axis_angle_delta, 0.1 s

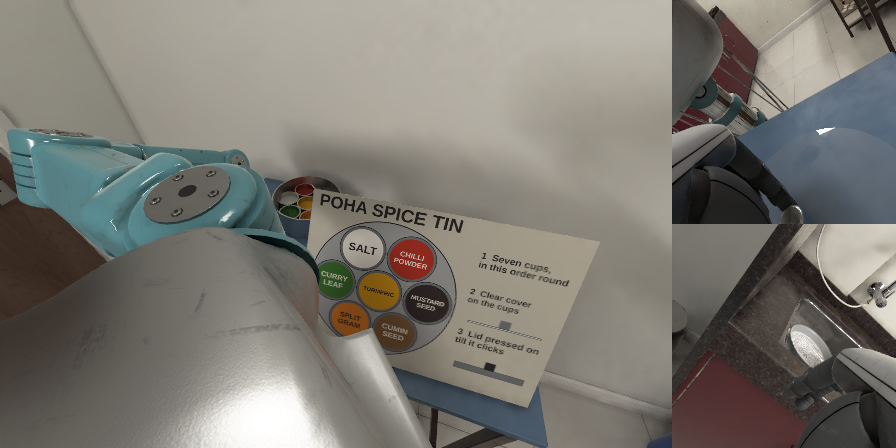R 415 -500 999, 0 -1 -100, 67 -74 0, 96, tips 15 -12 123, 21 106 124, 4 106 125. L 20 545 869, 0 0 -100, 25 97 0, 9, tips 15 -29 125, 15 -63 127, 6 -43 75. Base. Head 68 45. Camera 87 75 1399, 26 66 -71, 93 -37 0

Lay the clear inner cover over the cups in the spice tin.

right position: 0.0 0.0 0.0
left position: 0.0 0.0 0.0; gripper: 0.0; thumb: 0.1 -1.1 -0.4; index: 0.2 1.0 -0.4; middle: 0.0 0.0 -0.2
base: 0.0 0.0 0.0
